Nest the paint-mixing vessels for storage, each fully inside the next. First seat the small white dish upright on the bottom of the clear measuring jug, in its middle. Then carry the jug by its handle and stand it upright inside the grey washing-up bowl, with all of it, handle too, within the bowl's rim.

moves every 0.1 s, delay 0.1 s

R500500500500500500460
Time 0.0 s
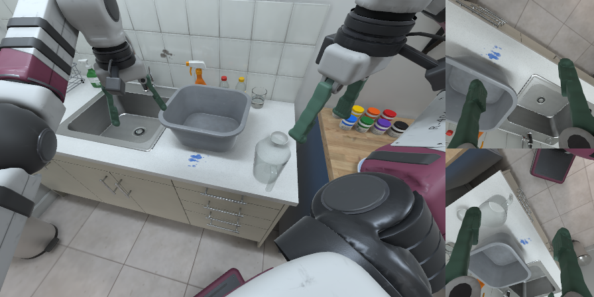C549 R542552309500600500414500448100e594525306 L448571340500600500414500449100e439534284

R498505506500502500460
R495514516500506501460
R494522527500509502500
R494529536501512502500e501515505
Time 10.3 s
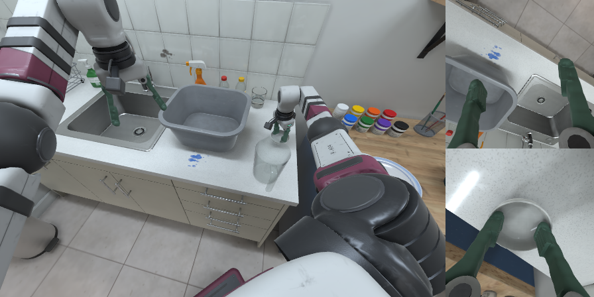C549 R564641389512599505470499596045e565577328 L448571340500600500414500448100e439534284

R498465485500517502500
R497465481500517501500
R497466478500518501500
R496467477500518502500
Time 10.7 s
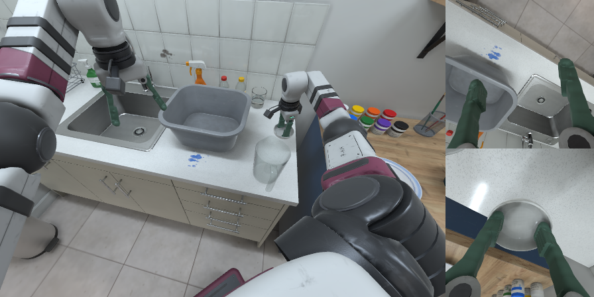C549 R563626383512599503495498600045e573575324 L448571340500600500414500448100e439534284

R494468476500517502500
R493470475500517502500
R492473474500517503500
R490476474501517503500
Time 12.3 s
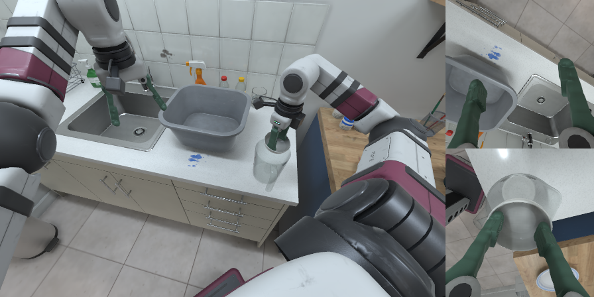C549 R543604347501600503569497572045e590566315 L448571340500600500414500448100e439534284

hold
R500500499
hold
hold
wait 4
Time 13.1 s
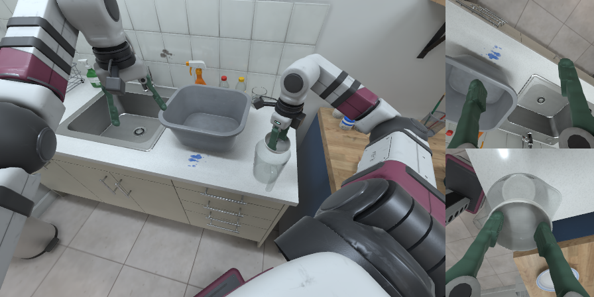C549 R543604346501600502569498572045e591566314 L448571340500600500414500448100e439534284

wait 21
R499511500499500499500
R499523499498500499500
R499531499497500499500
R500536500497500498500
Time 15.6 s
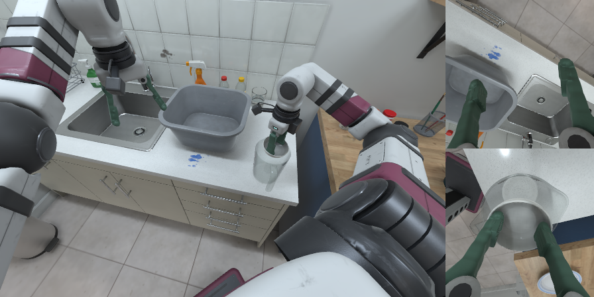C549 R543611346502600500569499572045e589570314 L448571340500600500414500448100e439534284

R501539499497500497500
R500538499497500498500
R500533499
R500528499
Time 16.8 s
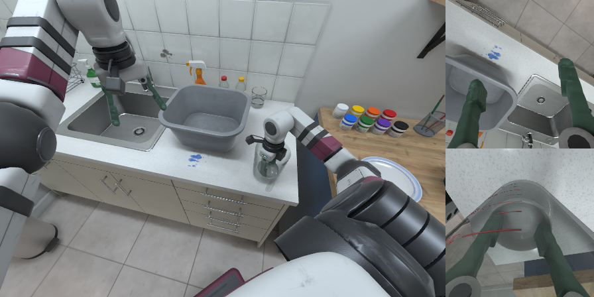C549 R543642346505600495569500572045e582593306 L448571340500600500414500448100e439534284

R500504500
hold
hold
hold
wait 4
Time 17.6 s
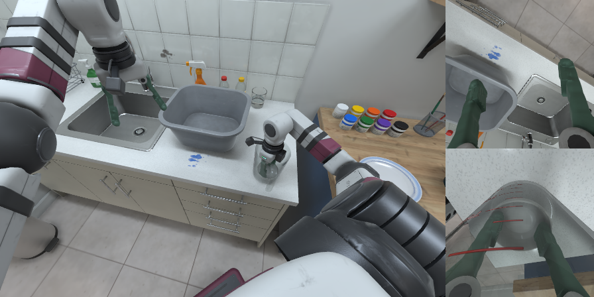C549 R543644346505600495569500572045e582594306 L448571340500600500414500448100e439534284

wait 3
R500500500500500500490
R500500500500500500490
R500500500500500500490
hold
R500500500500500500491
hold
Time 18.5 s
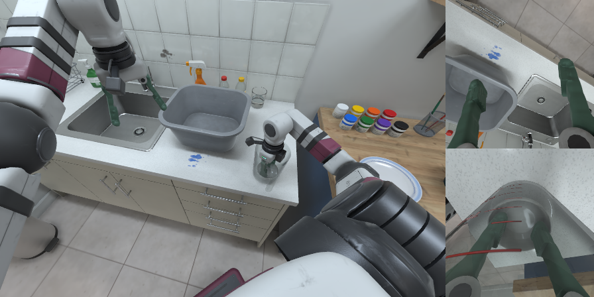C549 R543644346505600495569500572035e581594306 L448571340500600500414500448100e439534284

hold
hold
hold
hold
hold
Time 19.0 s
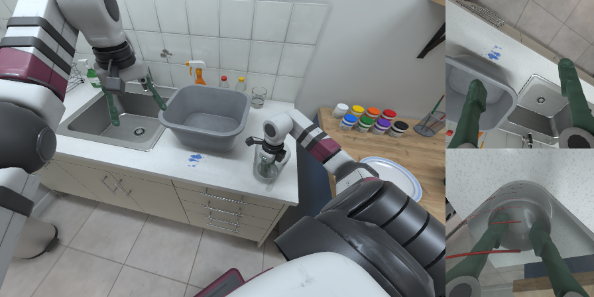C549 R543644346505600495569500572030e581594306 L448571340500600500414500448100e439534284

R500491500
R500479500
R499466499
R500457499
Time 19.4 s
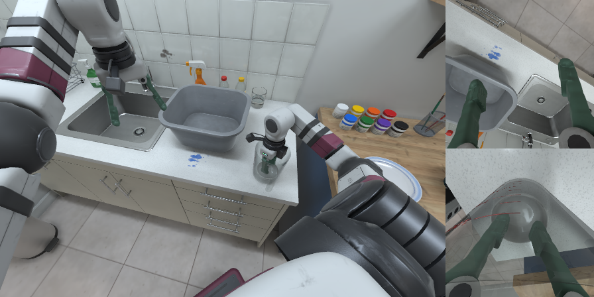C549 R543638346505600495569500572030e582591307 L448571340500600500414500448100e439534284

R500452500501500501500
R500451500503501502500
R499458499504504502500
R499468499504508502505
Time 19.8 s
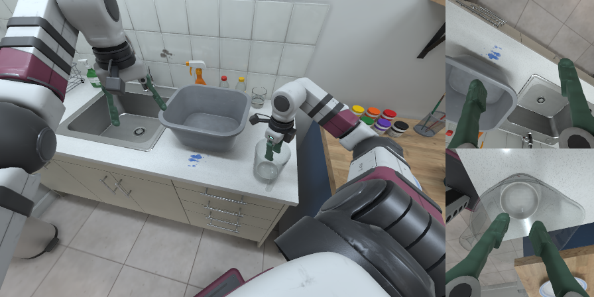C549 R543617346503600499570499571030e587578312 L448571340500600500414500448100e439534284

R499479497505512502500
R498489494505515501510
R497494491505516501500
R497497489505516501515
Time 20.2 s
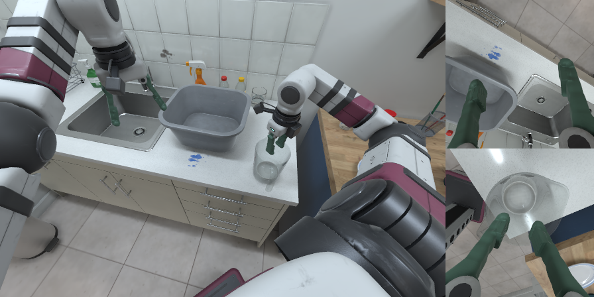C549 R542609344502600506583495556030e591569313 L448571340500600500414500448100e439534284

R497499487504516502500
R497500485504517502508
R497501484505517502500
R497501484505516502500
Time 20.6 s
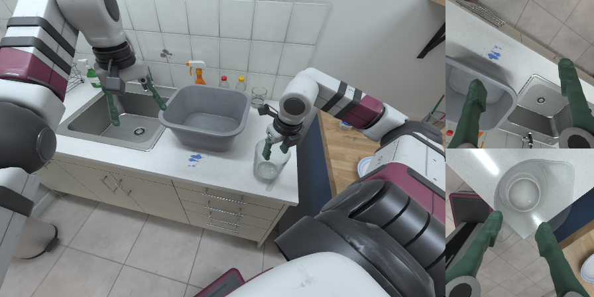C549 R541608338502599514594494533048e594565311 L448571340500600500414500448100e439534284

R498502484504516502500
R499503484504517503500
R499503483505516503500
R500503483505515503500
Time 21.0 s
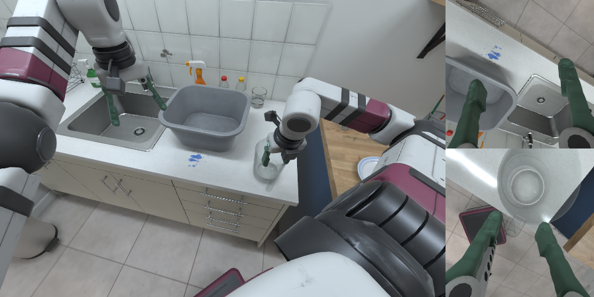C549 R540609331503598521600496508048e596563309 L448571340500600500414500448100e439534284

R500503486503514503500
R500502489502511503500
R500501493501506502500
R500501498501502500500
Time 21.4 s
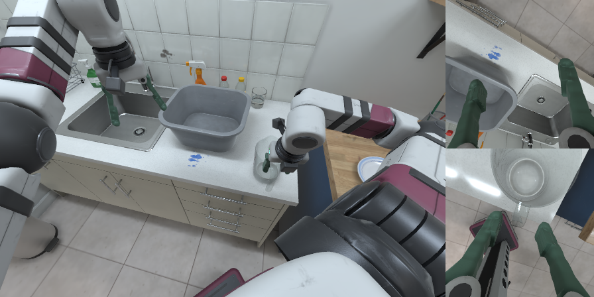C549 R540611325503597525599500489048e598562308 L448571340500600500414500448100e439534284

hold
hold
R501508503
R501518506
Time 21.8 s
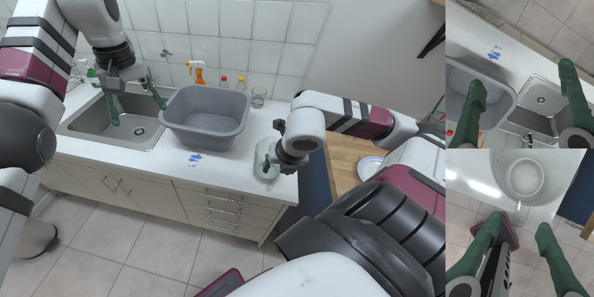C549 R540611326503596526599500489048e597563307 L448571340500600500414500448100e439534284

R501522507
R501521508
R501519507
R501516506
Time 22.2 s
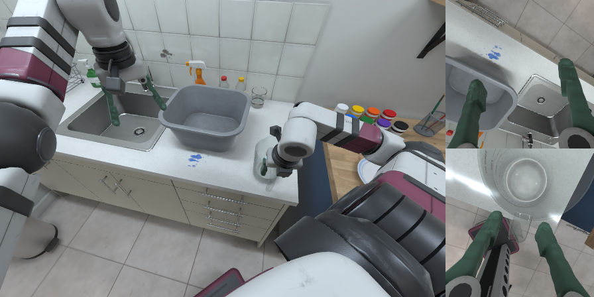C549 R541621329503597526599500488048e597573304 L448571340500600500414500448100e439534284

R500509503500500500500
hold
hold
R500500500500500500460
R500500500500500500460
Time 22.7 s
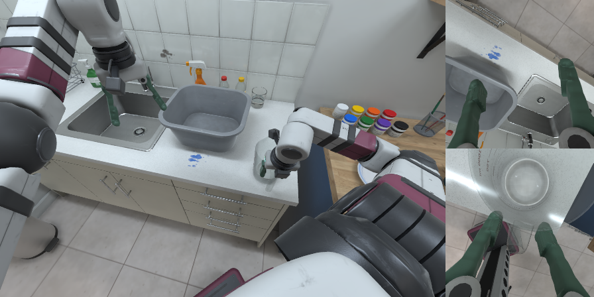C549 R541624330503597526599500489048e596578302 L448571340500600500414500448100e439534284

R500500500500500500460
hold
R500499500500500500460
R500499499500500500461
hold
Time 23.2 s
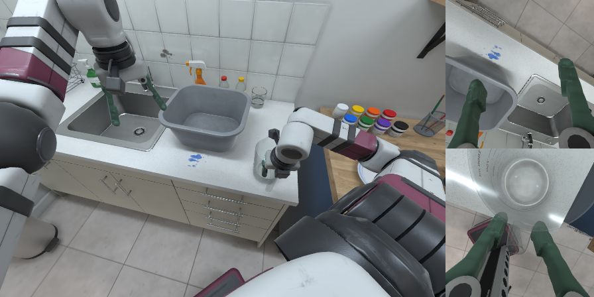C549 R541624330503597525599500489031e597577302 L448571340500600500414500448100e439534284

R500500500
hold
hold
hold
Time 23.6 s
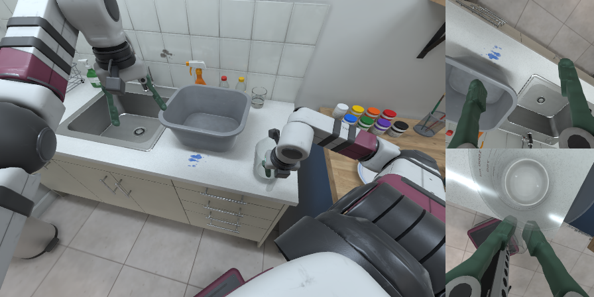C549 R541624330503597525599500489010e597577302 L448571340500600500414500448100e439534284

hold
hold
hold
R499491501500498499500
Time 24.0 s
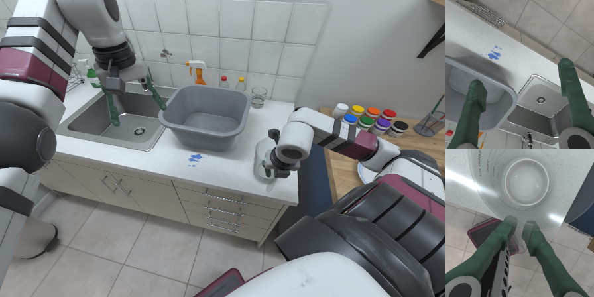C549 R541624330503597525599500489009e597577302 L448571340500600500414500448100e439534284

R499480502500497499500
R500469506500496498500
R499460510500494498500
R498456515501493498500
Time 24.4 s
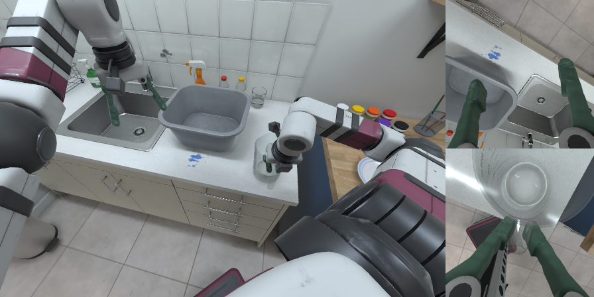C549 R541616331504597525600498493012e596570306 L448571340500600500414500448100e439534284

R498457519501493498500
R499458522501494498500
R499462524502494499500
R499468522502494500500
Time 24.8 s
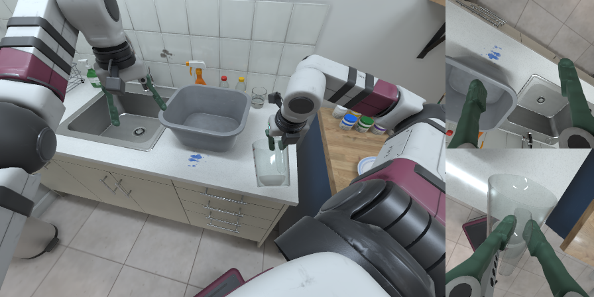C549 R540597340504597526600495503012e595555312 L448571340500600500414500448100e439534284

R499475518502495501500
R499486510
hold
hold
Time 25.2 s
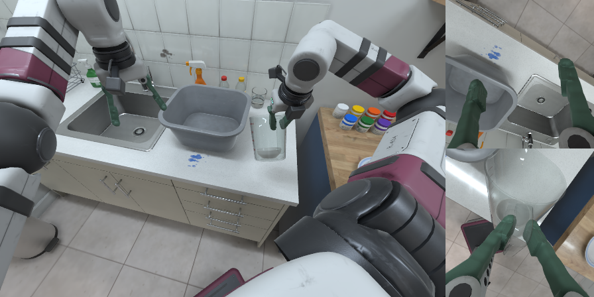C549 R540586347501596528599496510012e593550314 L448571340500600500414500448100e439534283

hold
R502503502502500500500
R503506504505501500500
R504509506508502500500
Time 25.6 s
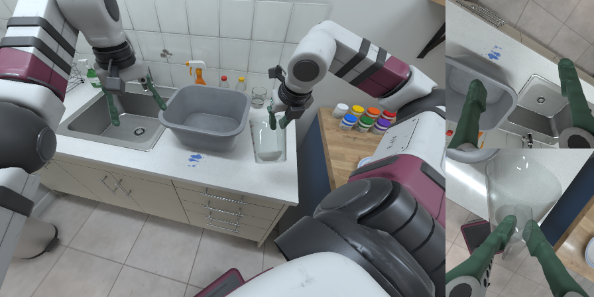C549 R540587348501596529599496510011e594549313 L448571340500600500414500448100e439534284

R505511508509503500500
R506512509510503500500
R506512509511503500500
R506513509511503500500
